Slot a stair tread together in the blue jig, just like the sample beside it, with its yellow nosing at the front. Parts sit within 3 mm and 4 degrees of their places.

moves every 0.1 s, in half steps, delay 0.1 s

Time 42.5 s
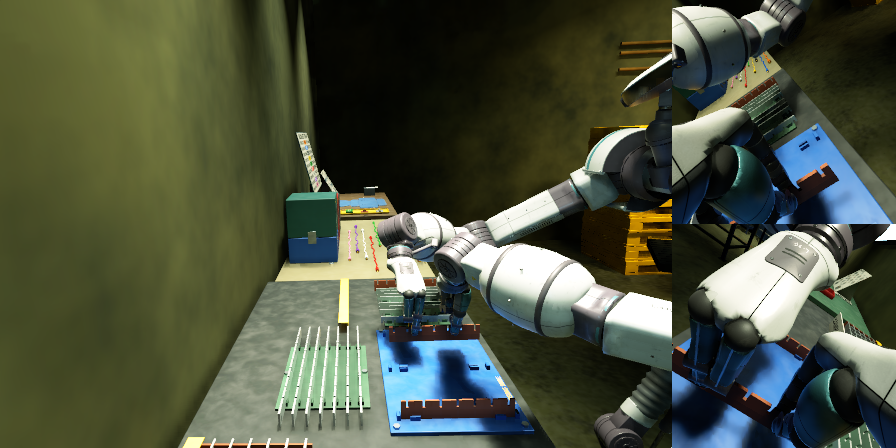C512 R542620495500600494497494400000t521550653i525567655m509556578e612595601 L567619493499600508497508400000t522452652i525435655m509444578e635576376

R500532458 L496534457e525502480
R500528486 L496528483
R502516500 L498516500
R504508503 L500506502500502500500
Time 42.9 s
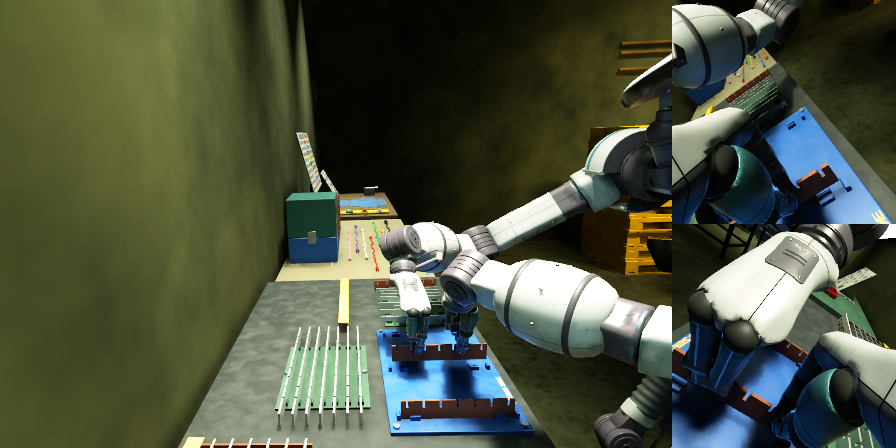C512 R541626487499600494497494400000t521550653i525567655m509556578e612597597 L566625485499600507497507400000t522452652i525435655m509444578e638577373

hold
hold
L498502500
R501504504498500502500 L497506504498500502500
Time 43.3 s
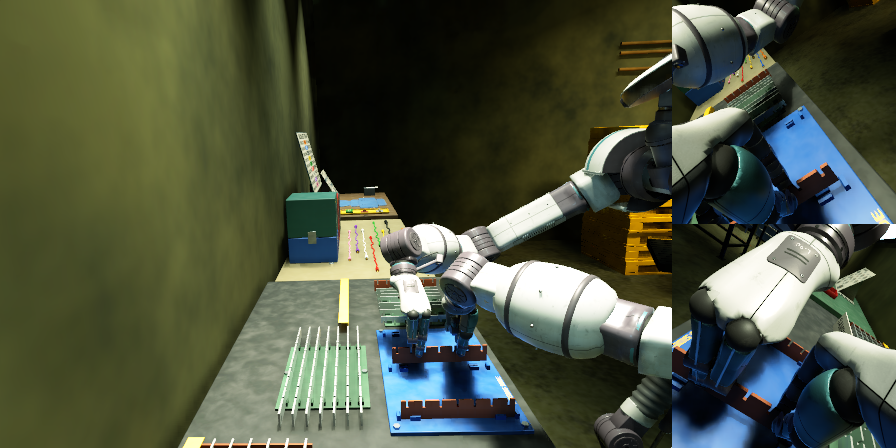C512 R542626486499600494497494400000t521550653i525567655m509556578e612598597 L567625485499600508496508400000t522452652i525435655m509444578e639577373

R501504506497500504500 L499510506497502506500
R503506507497500504500 L499510504497502506500
R504508503499500504500 L502510500499500504500
R506510501499500504500 L502512500499500504500
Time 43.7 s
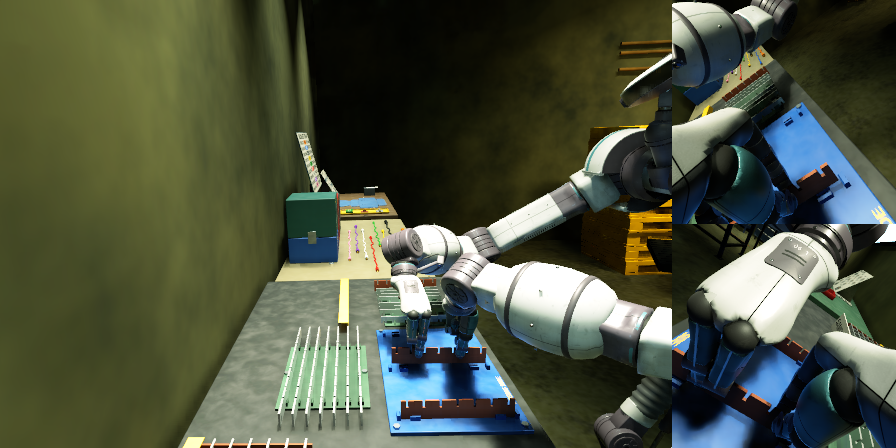C512 R542627487497600492497492400000t521550653i525567655m509556578e614599599 L566627486496600506496506400000t522452652i525435655m509444578e639577373

R506506501 L502508500
R506504503500498500500 L502504500
R504506503500498498500 L502506500500502498500
R502512500501500496500 L500508500501502496500
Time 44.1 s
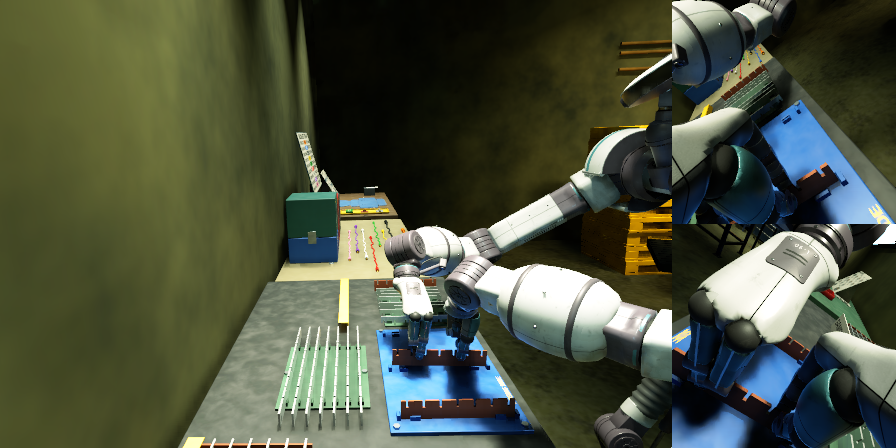C512 R542629487495600492497492400000t521550653i525567655m509556578e615600599 L567628485495600506496506400000t522452652i525434655m509444578e640578373

R502512500501500496500 L498508500
R502512500501498496500 L498508500501500496500
R500512502501498496500 L498508502
L498506502498500498500
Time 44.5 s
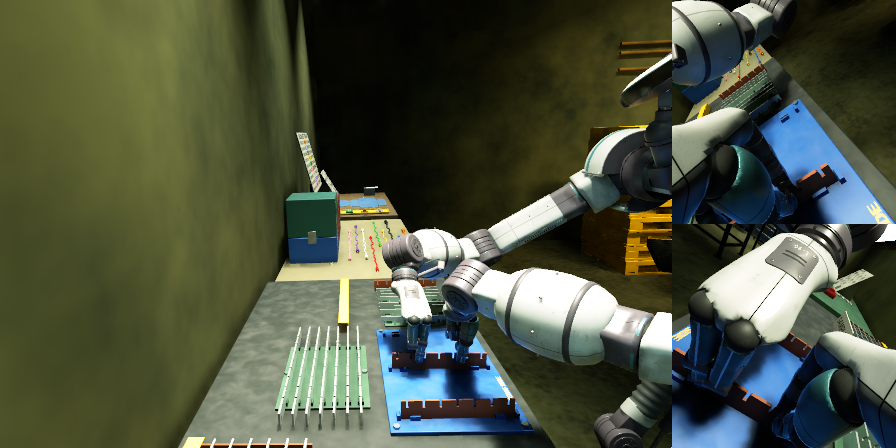C512 R542631487498600492497492400000t521550653i525567655m509556578e615600598 L567630485498600507496507400000t522452652i525435655m509444578e639579374

R502504502
R502500500500500500500 L500500500500500500500
hold
hold
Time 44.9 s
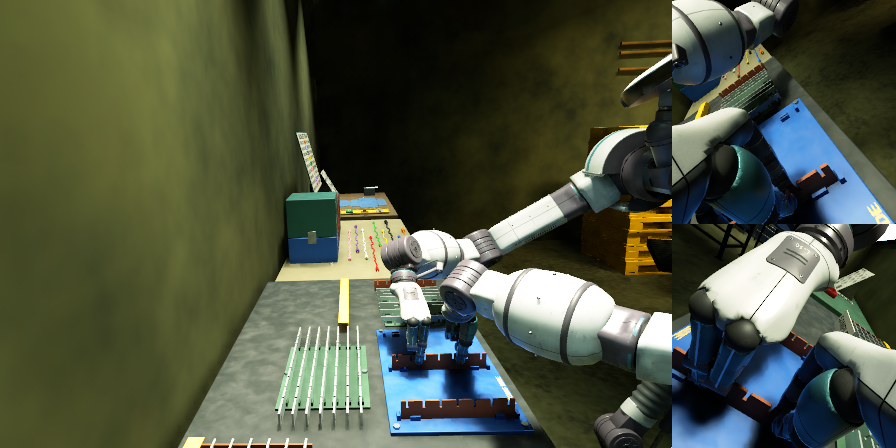C512 R542631487498600492497492400000t521550653i525567655m509556578e615601598 L567630485498600506496506400000t522452652i525435655m509444578e639579374

R502500500
Rt507536483 L500500500
hold
R504500501t504523491i504477490 Lt503478492i504522491
Rt500504499i500496499 L500498498t500496499i500504499
R504498501t500499500i499500500 L500496498t500501500i501500500
R504496501i498500500 L500496500i500500499
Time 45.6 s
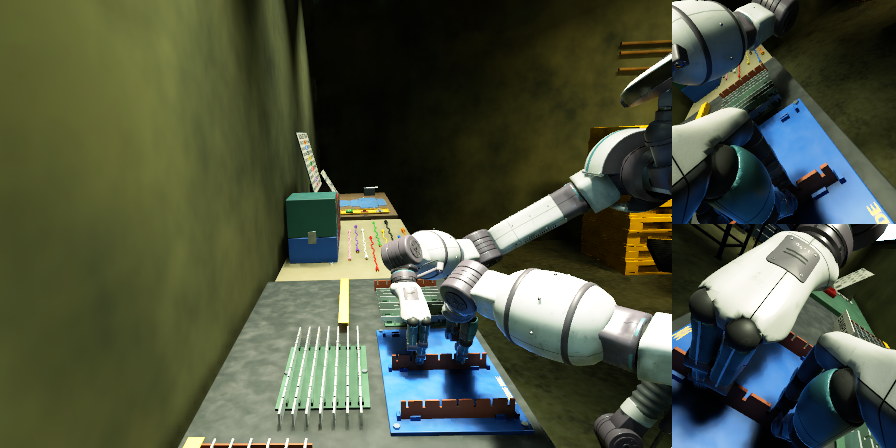C512 R542631487498600492497492400000t521548653i525568656m509556578e615600598 L567630485498600506496506400000t522453653i525433655m509444578e639579374

R502496500t501500499i500500499 L500494500t500501499i500500499
R500496502t500500499i500501499 L500494500i500500499
R500492502t500497499i499504499 L500490500t500502500i500497500
R500482502t500495500i499505500m500500502 L502482500t500503500
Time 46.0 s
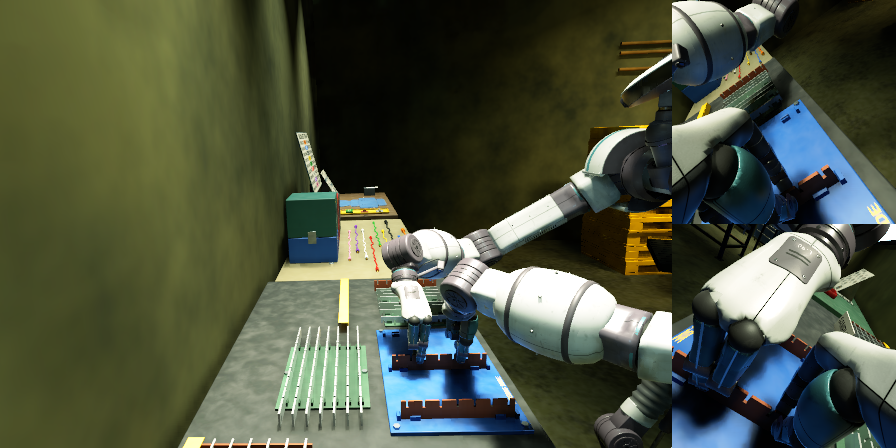C512 R542630487499600492497492400000t521546653i524570655m509556578e614600598 L567628485498600506496506400000t522455652i525431654m509444578e639578374

R499468506m500497506 L501468506
R501448520i500502500m500498510 L501448520t501500500m500500502
R501442545t501500500m500497508 L501444545t500499500i499498500m500501506
R501464577m500500507 L501464577t499500501i499498500m500504507
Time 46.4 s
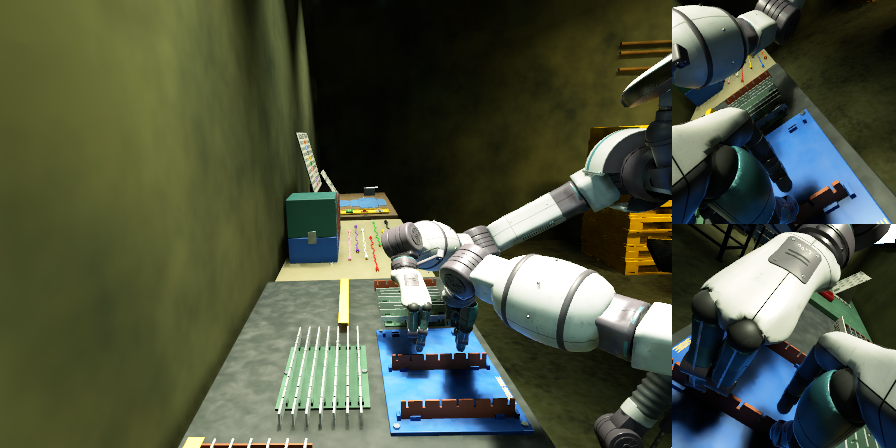C512 R542620491498600492497492400001t521542653i524574655m509553587e613596602 L567619490498600507496506400000t522457652i525429655m509444581e635576376

R499490599m500502504 L501488599i499498500m500501505e445510554
R498502609500498498500m500500503 L500498607m500502505e444512562
R498500607m500501503 L498498607i500499500m500501504e446514567
R500498605m500500502 L500500605m500501504e449516571
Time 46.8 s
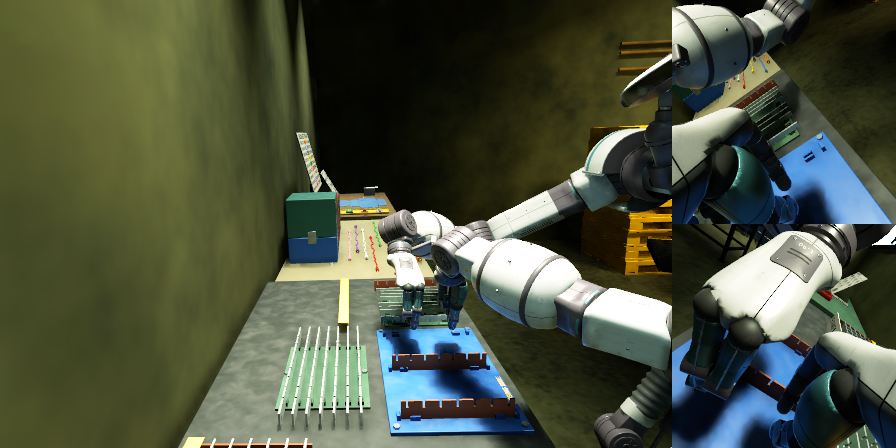C512 R542619514498600492497492400001t522543653i524574655m509554592e619596617 L567617512499600506496506400000t521457653i524427655m509447588e623579389

R503500604 L502500606m500500503e451516573
R500500605 L502498606502500502500e454512576
R500504607 L502502606m500499502e456512578
R498500607 L500500605m500499502e458510581
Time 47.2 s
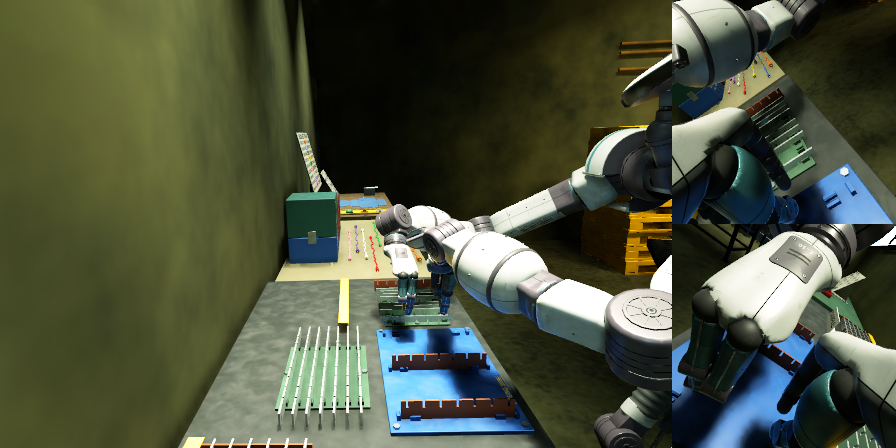C512 R542618537498600492498492400001t522543653i524574655m509554593e627594631 L567617535498600506496506400000t521457653i524427655m509447591e612581406

R500500605502500498500 L502500606m500499502e461508583
R500500605 L502500606e465506586
R500500605 L500498605m500499501e469504588
R500502605 L502500606e471504589
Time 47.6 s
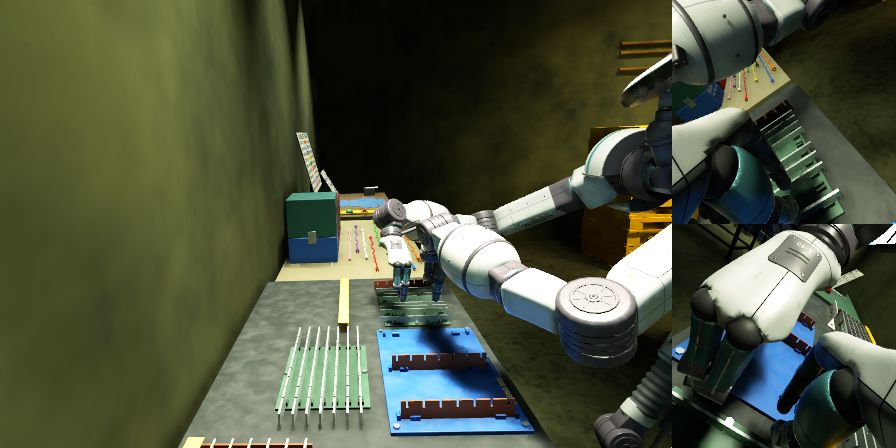C512 R543619560499600492497492400001t522543653i524574655m509554593e635591642 L567617558499600506496506400001t521457653i524427655m509446593e604583425

R498500605 L500500605e474502591
R500502605 L500502605502500500500e478502592
R500500605 L500500605e482498592
R500500605 L502500606e486496595
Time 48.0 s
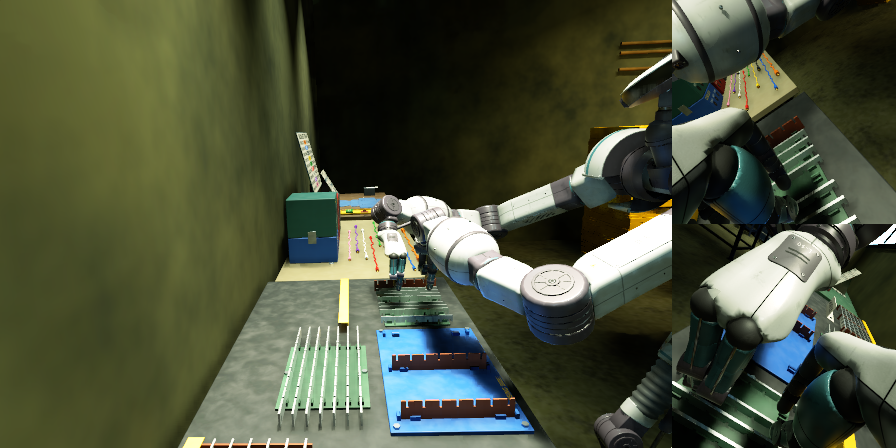C512 R543619583499600492497492400001t522543653i524574655m509554593e642588651 L567617581499600507496507400001t521457653i524427655m509446593e599583446

R500498605502500500500 L500498605502498502500e490494596
R500500605 L500500605e494492596
R498500605 L502500606e497492599
R498500605 L500500605e501488599
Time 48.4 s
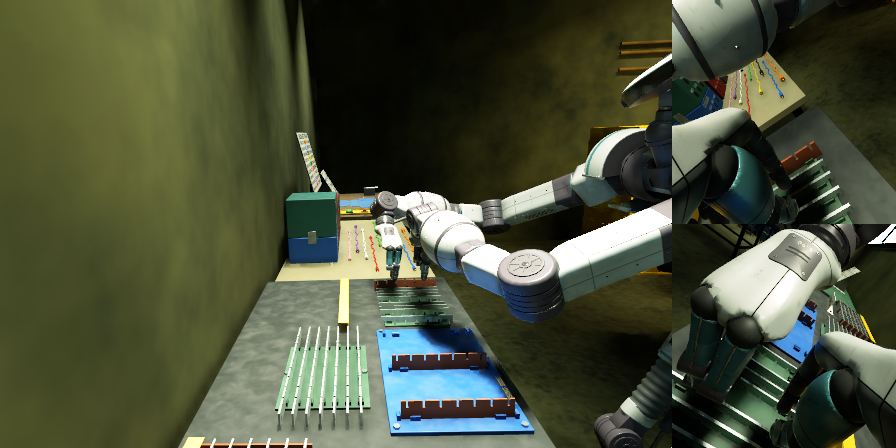C512 R543618606499600492497492400001t522543653i524574655m509554593e647583657 L568617604499600507496507400001t521457653i524427655m509446593e597580468

R500510597502500498500 L500510597e497470585
R499532573 L501532573e493460560
R499550544 L499550544e493466533
R499548518 L495548518e495476509
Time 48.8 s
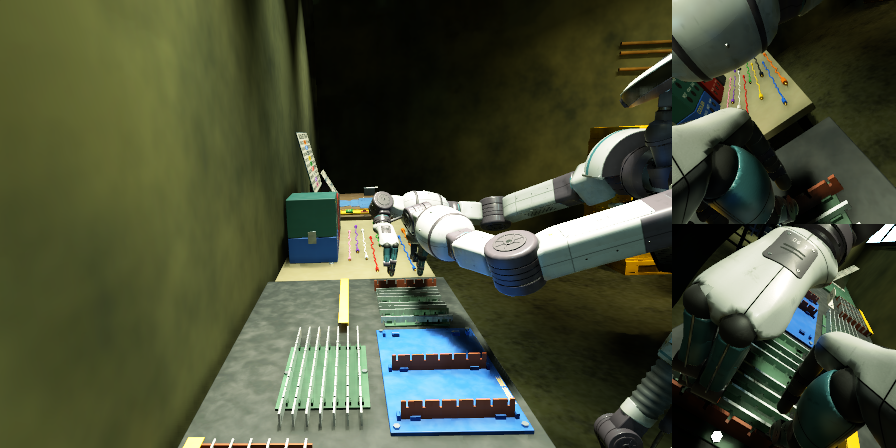C512 R543625623500600492497492400001t522543653i524574655m509554593e649582659 L568623621499600506496506400001t521457653i524427655m509446593e596573483

R498536502 L494536499e494484497
R501530496 L499530496e499500494
R502524498 L501526496502500500500e503510496
R500512500
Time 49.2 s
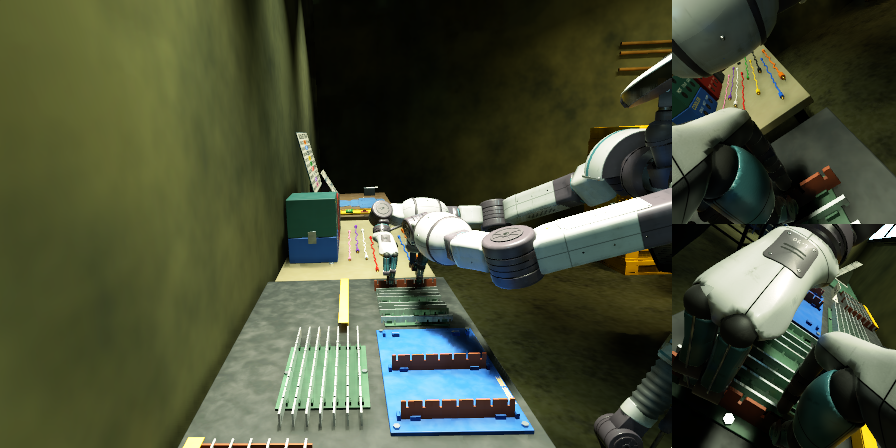C512 R543632623500600493498493400001t522543653i524574655m509554593e649585658 L568630621498600507496507400001t521457653i524427655m509446593e596572483

hold
hold
hold
R502500502t500501500i500499500 L498502502500500498500t500497500i500502500
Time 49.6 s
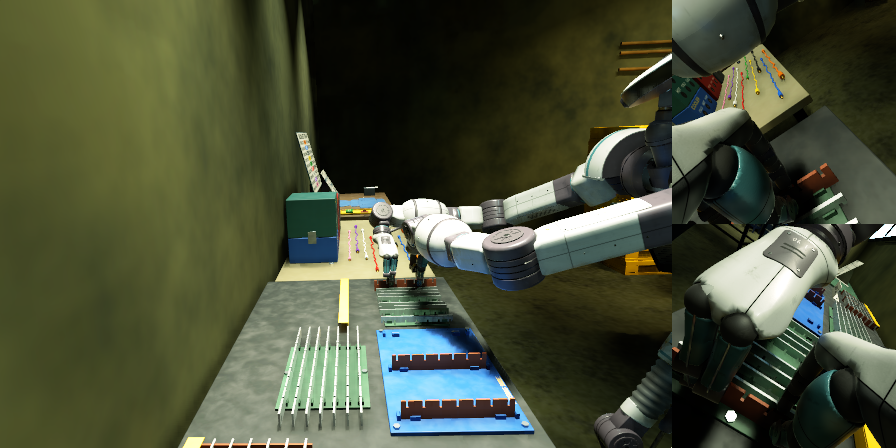C512 R543632623499600493497493400001t522543653i524574655m509554593e649585658 L568630621498600508496508400001t521457653i524427655m509446593e596572483

R503500505t500503500i500496500 L498504502t500495500i500504500
L500504502t500495500
R502500502t499503500i500496500 Lt500495500i500504500
Rt500503500i501496500 Lt500495500i500504500
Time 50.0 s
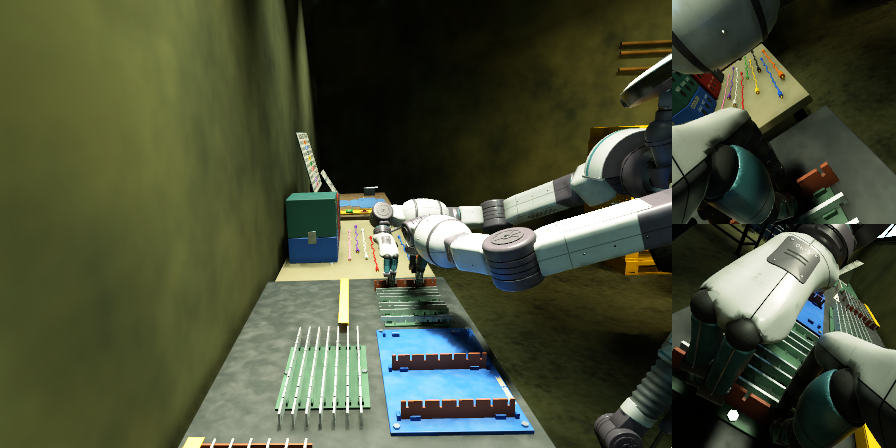C512 R543632624499600493497493400000t522546653i524570655m509554593e650584658 L567631622499600508496508400000t521453653i524430655m509446593e596573483

Ri501496500 Lt500499500i500501500
Rt500498500i500496500 Lt502487495i503513495m500500498
R500500500t501506498i501494498m500500499 L500500500t503473488i505526488m500501496
R500492500t502520492i503481491m500500496 L500490500t505464482i507535481
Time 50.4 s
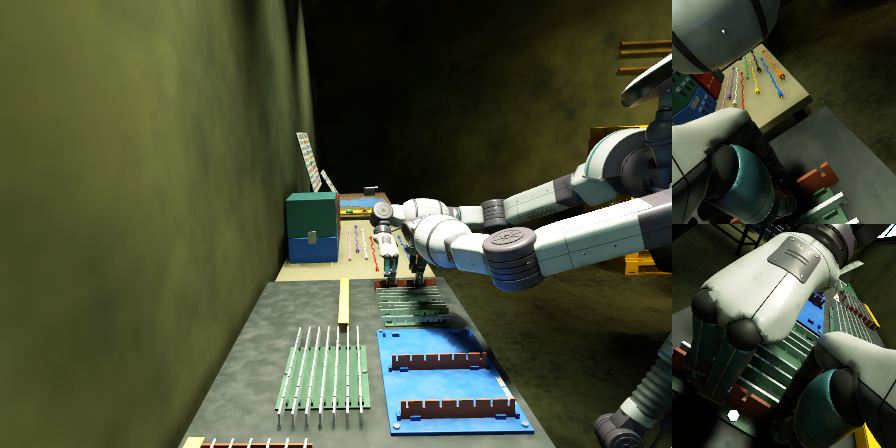C512 R543632623499600493497493400000t521546653i525567655m509554593e650584658 L567631621499600508497508400000t522450653i525432655m509446591e596573483

R500476498t504533486i506469484 L500476500m500500496
R501450494t505535484i507467482m500500496 L501450494t505465483i507535482m500500496
R503434482m500500496 L501434480m500500496
R502446446m500500496e490486500 L500446445m500500496e482472443
